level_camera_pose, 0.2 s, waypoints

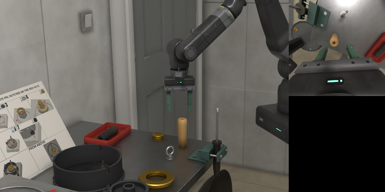R 113 532 1628, -1 100 -2, -100 -1 0, 63. Base. Camera 688, -1 28 96, 100 3 0
R528633657499600498400499500063 B500500500

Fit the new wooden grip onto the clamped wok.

R530633656500600500400500499063
